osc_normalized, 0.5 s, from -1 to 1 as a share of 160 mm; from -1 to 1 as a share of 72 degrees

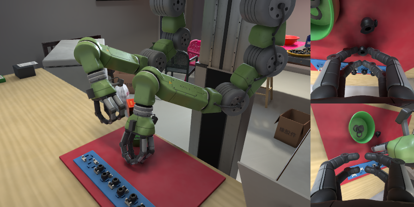R 462 -86 110, -1 44 -90, -2 90 44, 10, tips 19 -13 131, 18 13 131, -18 13 131, -18 -13 131. L 477 38 33, 33 9 -94, -18 98 2, 17, tips 18 17 146, 18 -17 147, -18 -7 143, -18 7 143. Base. Camera 808 474 508, -62 -64 -45, -72 70 0

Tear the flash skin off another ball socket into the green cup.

[0.000, 0.000, 0.000, 0.000, 0.000, 0.000, 0.84, 0.000, 0.000, 0.000, 0.000, 0.000, 0.000, 0.000, 0.000, 0.000, 0.000, 0.000, 0.000, 0.000, 0.000, 0.000, -0.002, 0.003, -0.003, 0.52, 0.000, 0.050, 0.004, 0.000, -0.052, 0.005, 0.000, -0.070, 0.011, 0.000, 0.073, 0.011, 0.000, 0.000, 0.000]
